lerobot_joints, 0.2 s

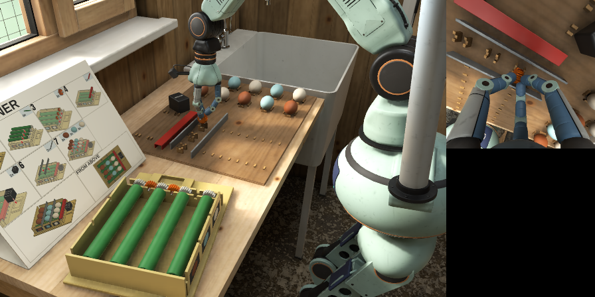R joints 6 32 103 9 39 78, 486 -27 69, 1 9 -100, -2 -100 -9, 7, tips 0 -17 148, 7 4 147, -7 4 146. Torso joints 291. Base. Camera -12 955 650, 34 -77 -55, -91 -41 0
{"j1.pos": 5.7, "j2.pos": 31.7, "j3.pos": 103.3, "j4.pos": 9.4, "j5.pos": 38.6, "j6.pos": 78.4, "grip.pos": 5, "thumb_x.pos": 0.0, "thumb_y.pos": -17.3, "thumb_z.pos": 148.3, "index_x.pos": 7.2, "index_y.pos": 4.4, "index_z.pos": 146.7, "middle_x.pos": -7.1, "middle_y.pos": 4.4, "middle_z.pos": 146.3, "t1.pos": 290.8, "forward.pos": 0.0, "left.pos": 0.0, "turn_left.pos": 0.0}

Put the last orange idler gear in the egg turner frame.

{"j1.pos": 3.8, "j2.pos": 30.3, "j3.pos": 104.8, "j4.pos": 7.9, "j5.pos": 38.1, "j6.pos": 80.9, "grip.pos": 0, "thumb_x.pos": 0.0, "thumb_y.pos": -11.2, "thumb_z.pos": 145.8, "index_x.pos": 3.6, "index_y.pos": 0.2, "index_z.pos": 143.9, "middle_x.pos": -3.4, "middle_y.pos": 0.7, "middle_z.pos": 143.5, "t1.pos": 290.9, "forward.pos": 0.0, "left.pos": 0.0, "turn_left.pos": 0.0}
